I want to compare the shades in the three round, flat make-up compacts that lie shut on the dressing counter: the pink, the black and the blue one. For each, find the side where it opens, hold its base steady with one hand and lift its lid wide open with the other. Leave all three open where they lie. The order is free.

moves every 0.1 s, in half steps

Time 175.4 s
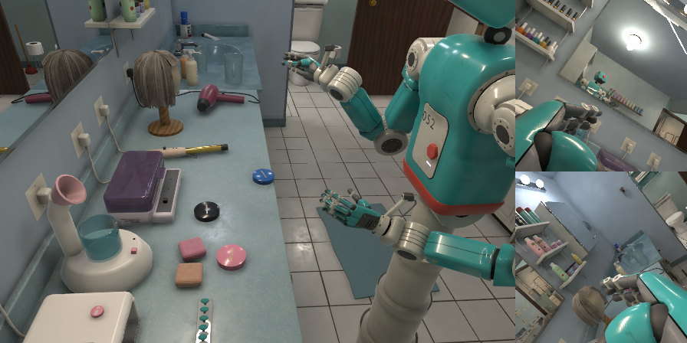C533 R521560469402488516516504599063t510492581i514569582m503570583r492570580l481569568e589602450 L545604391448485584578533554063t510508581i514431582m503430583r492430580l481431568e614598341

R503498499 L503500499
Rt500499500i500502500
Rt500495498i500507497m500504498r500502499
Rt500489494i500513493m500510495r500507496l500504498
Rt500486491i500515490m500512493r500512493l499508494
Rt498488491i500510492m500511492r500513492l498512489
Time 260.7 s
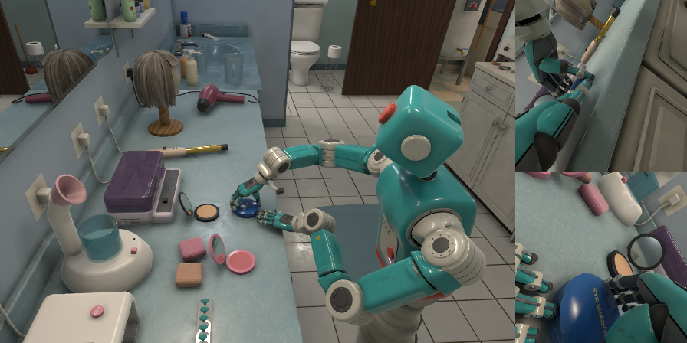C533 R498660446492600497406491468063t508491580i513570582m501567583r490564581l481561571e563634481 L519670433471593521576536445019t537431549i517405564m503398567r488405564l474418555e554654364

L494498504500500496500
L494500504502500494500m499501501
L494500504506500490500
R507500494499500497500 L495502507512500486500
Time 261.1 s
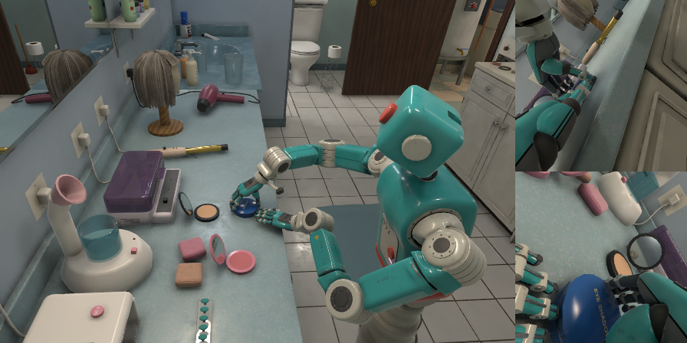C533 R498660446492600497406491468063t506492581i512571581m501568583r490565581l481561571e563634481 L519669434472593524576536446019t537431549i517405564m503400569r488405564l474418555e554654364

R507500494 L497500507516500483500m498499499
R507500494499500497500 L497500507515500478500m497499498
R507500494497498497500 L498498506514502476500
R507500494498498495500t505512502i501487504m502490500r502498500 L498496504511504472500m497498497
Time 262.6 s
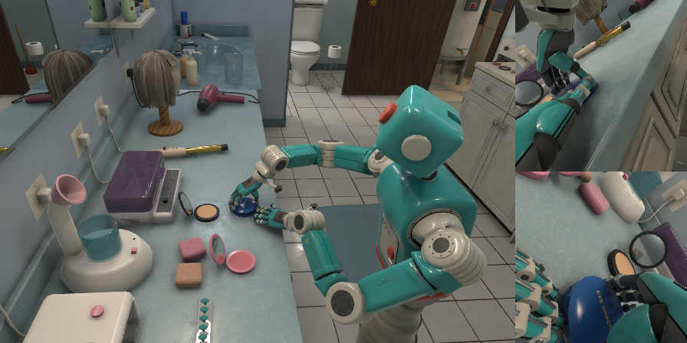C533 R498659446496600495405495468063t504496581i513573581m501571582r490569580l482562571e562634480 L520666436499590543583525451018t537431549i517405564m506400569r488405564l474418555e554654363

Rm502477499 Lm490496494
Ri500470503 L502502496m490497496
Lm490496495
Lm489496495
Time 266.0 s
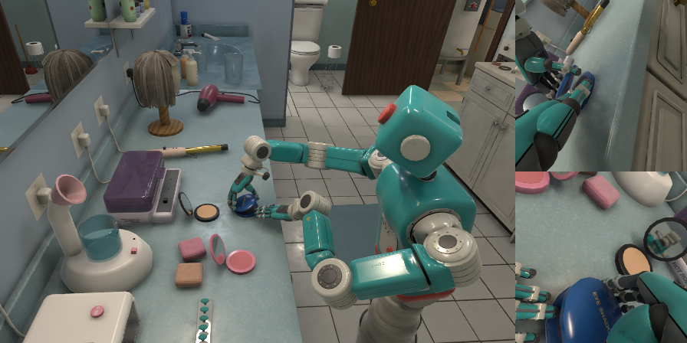C533 R498656446528595489408523467063t504494580i514570582m502568583r491567580l483560571e552632474 L520664433486598510580517442020t537431549i517405564m499397564r488405564l474418555e545641366

R503496499500500496500t503535498m500482499 L486500507496500494500e491480516
R501496498499500493500 L495506502498500495500e494486509
R501496498498500488500 L501508498m501500500e497490503
R501496498499500487500 L503508499e497492501
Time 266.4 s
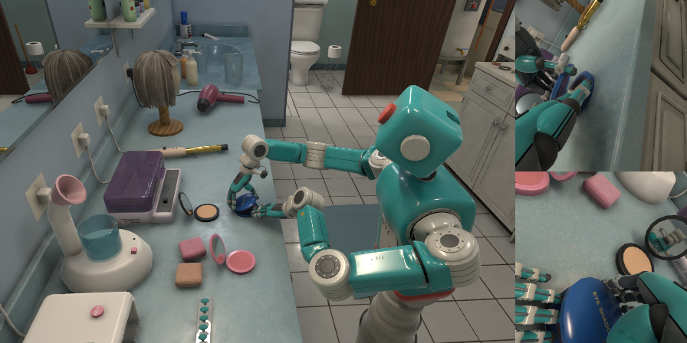C533 R497656446533594488410528467063t505494581i514570582m502568583r491567580l482560572e551631472 L517664435490599507580513442020t537431549i517405564m503397566r488405564l474418555e543638368

R501496498
Lm500501501
Rt504535498 Li501501501
R503500497500500500500 L501502498498500499500m501502502
Lm501503503
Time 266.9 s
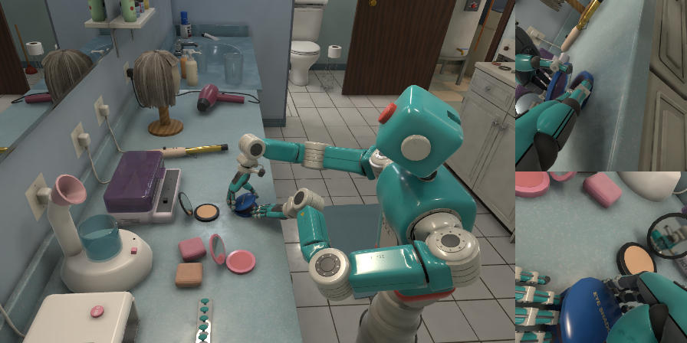C533 R497655446537592488411531467063t505494581i514570582m502568583r491567580l482560572e549631471 L517665435489599507580513442021t537431549i518405563m503397564r488404563l474418555e543637368

Lm501504504r501501502
Rt502518502i498488503m501491500r501497501 L503502497i500501502m500503503
Rt500501500i500501500m500499500r500499500l500500501 Lm500503504
Rt500499500i500502499m500502499r500502500l500502499 Lm501504504
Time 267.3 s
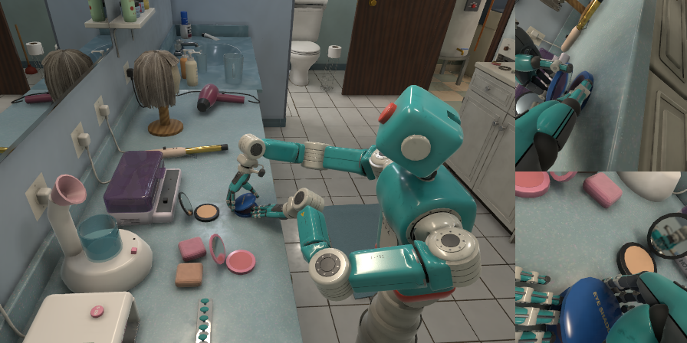C533 R497655446537592488411531467063t504492580i514572581m502570583r491568580l482560572e549631471 L517665435489599507580513442020t537431549i518405563m503397564r489404564l474418555e543637368

Rt500497499i500504498m500504498r500504499l500504498
Rt502493497i500511493m500510494r501507497l500510495 Lm501504505r500501501
Rt504490494i500510492m501511493r501511494l499515491
Rt504492496m501505497 Lm500505506r500502501
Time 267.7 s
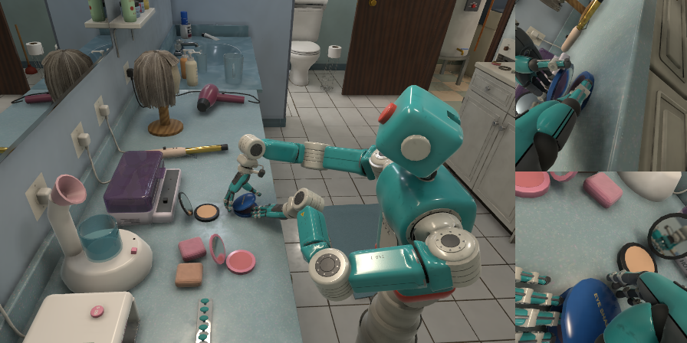C533 R497655446537592488411531467063t507482576i514580576m502580577r491577576l482573564e549631471 L517665435489599507580513442020t537431549i518405564m503397565r489404564l474418555e543637368

Rt504497499i500500499
Rt502501501l500502498 Lm500505506
R503498499t505501501i500498502l500501499 Li501501501r499501500
Rt501501500 Lm500505506
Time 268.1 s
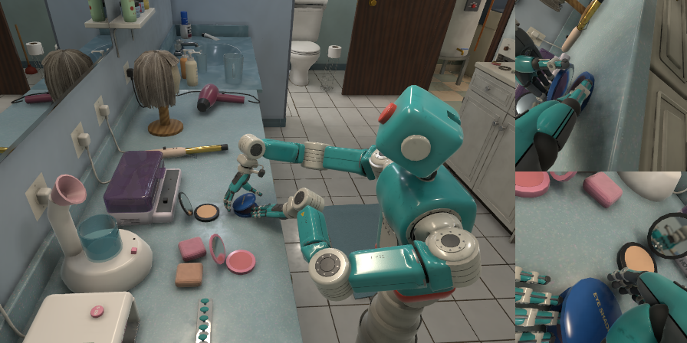C533 R497655446537592488411531467063t511482576i514580576m503579577r492580574l482576562e549631471 L517665435489599507580514442020t537431549i518405564m503397566r488405565l474418555e543637368

Rt499501500 Li500501500m500506507
Rt498501500 Li500501500r500501499
Li500502500m500505506r500501499
R505498498500494506500 Li500502501r500500499
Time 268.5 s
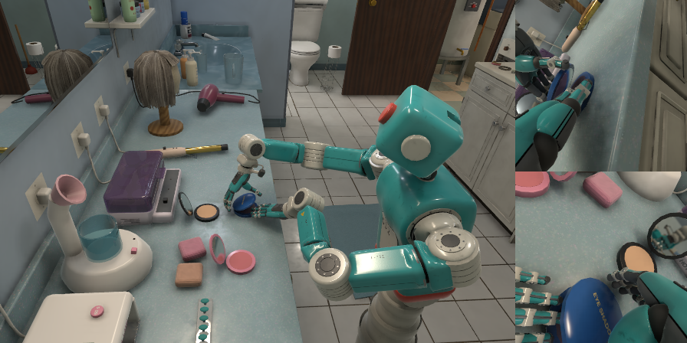C533 R497655446536592488411531466063t510483576i514579576m503579577r492580574l482577562e549631471 L517665435489599508580514442019t537431549i518407564m503397566r488405565l474418555e543637368

R506496496498484516500 Li500499500m501506506r500500498
R506496496496476524500 Lm501507507r500499497
R508494497496474526500 Li500498499r499499497
R509494495495472528500 Li499500500r499499497
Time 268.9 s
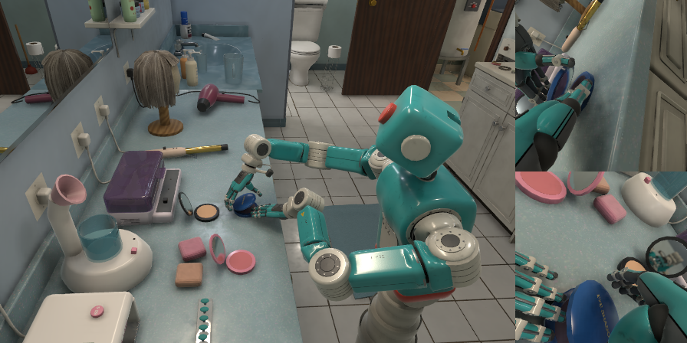C533 R498655446522597490414515451063t510483576i514579576m503579577r492580574l482577562e553632474 L517665435489599507580514442020t537431549i518404563m503398566r488404564l474418555e543637368

R509496495495472528500 Lm500508507r499498496
R507496494496476531500 Li500501501m500508508r500498496
R507492494496484535500 Lr500497494
R508490490496492537500 Lr500499498
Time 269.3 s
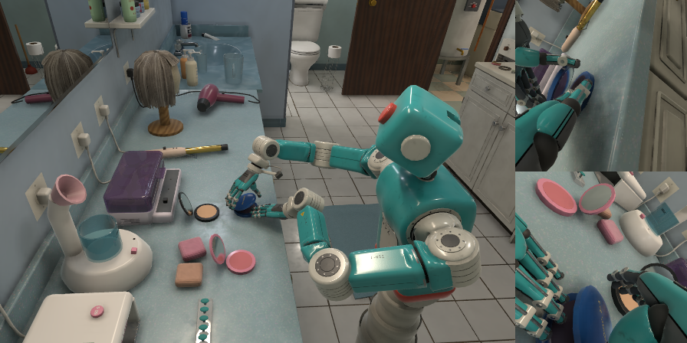C533 R498654445500599490422494438063t510483576i514579576m503579577r492580574l482577562e558633478 L517665435489599507580513442020t537431549i518405563m503398566r488403562l474418555e543637368

R508492490495496539500
R506492490497496540500 Lr500500501
R506492490497496540500
R505490489497496540500 Lm501509509
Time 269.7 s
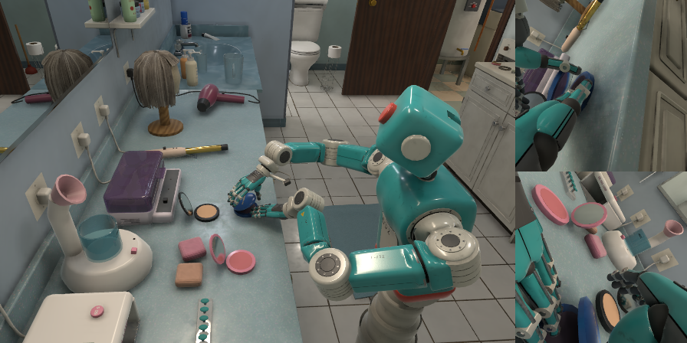C533 R498652443472595487429470436063t510483576i514579576m503579577r492580574l482577562e566634482 L517665435489599507580513442020t537431549i518405563m503398566r488403563l474418555e543637368

R503490488499494540500 Lr500501501
R497484486502492538500 Li500501501
R489472485506488533500 Lm500509509
R474466485511486522500
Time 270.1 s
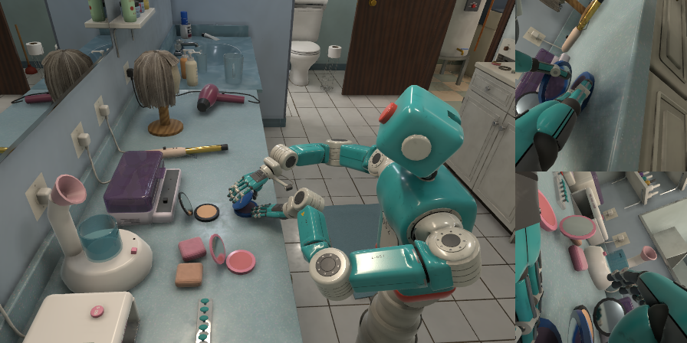C533 R496648440450586487443456431063t510482576i514579576m503579577r492580574l482577562e569635483 L517665435489599507580514442020t537431549i518405564m503398566r488404564l474418555e543637368

R460464488514484508500 Lm500510510
R451470493515482495500
R445480497516480487500
R444492499517478485500
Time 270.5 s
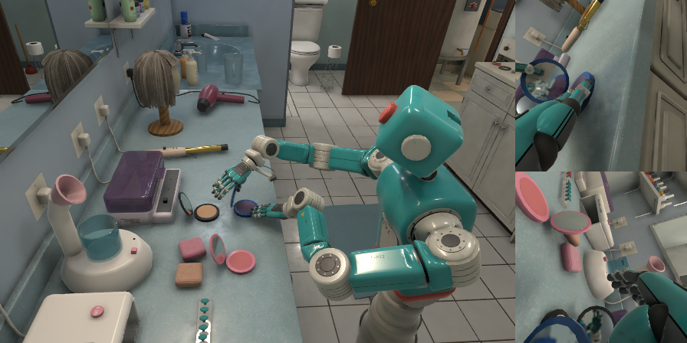C533 R484643440455589490451466419063t510482576i514579576m503579577r492580574l482577562e557634476 L517665435489599508580514442020t537431549i518405564m503398566r488404564l474418555e543637368

R449502499514476486500
R465506496508480490500 Lm500511510
R484504496
R498500499501496498500 Li499501501
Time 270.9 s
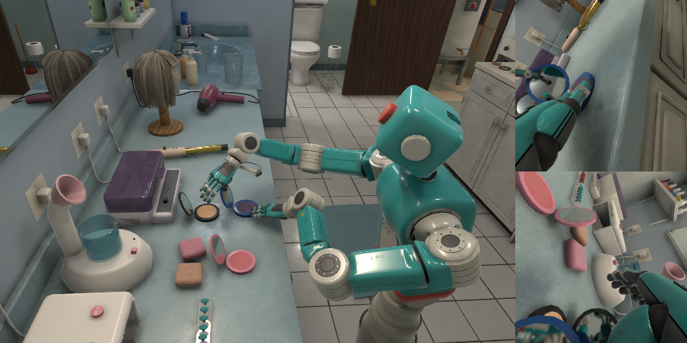C533 R478644439462592490459473413063t511482576i514579576m503579577r492580574l482577562e547631467 L517665435489599508580514442019t537431549i518405564m503398567r488404564l474418555e543637368

Li500500501m500511510
R503500499
R507500499501500503500t497498498i500502498m500502498r500502499l499502498
R523490501506500507500 L503502497
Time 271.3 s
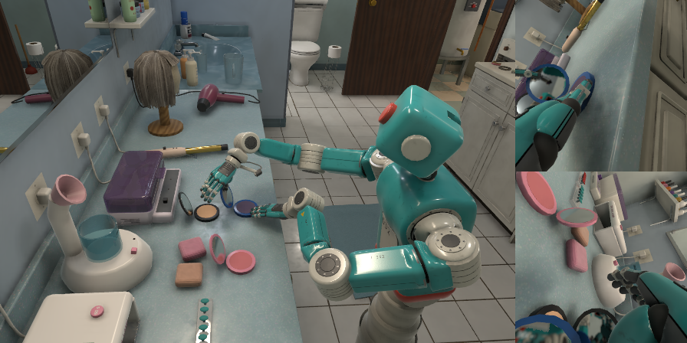C533 R479644440462592490460474412063t510481575i514580575m503580576r491581574l481577561e547631467 L517665435489599508580514442019t537431549i518405564m503398567r488404564l474418555e543637368

R544484503513496512500t497498498i500502499m500502499 L503498497i500501501m500511511e496490500
R567494510518490509500t499500500l500502498 L503490497i500500499e491480501
R579512517522484505500t501500500 L506480496i500500499e490476498
R580524520525482502500 L521472487502500501500m500511509e491476485
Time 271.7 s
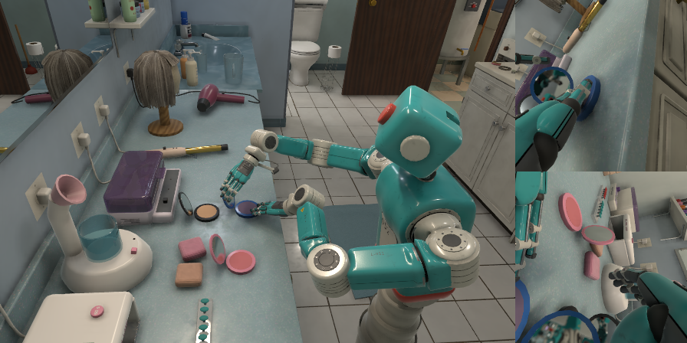C533 R492644443457590499468484406063t509480574i514582575m503582576r491582573l481579559e556632477 L518662434489599507580513442015t537431549i518406564m503406575r488404564l474418555e541634368

R574530519523482501500t501500500 L539468473504500506500m500507505e492484471
R553536513517488500500 L559470457508500512500m500496496
R527542509511492500500 L572478450512500518500m500491492
R505544504 L568484454514500519500m500492493
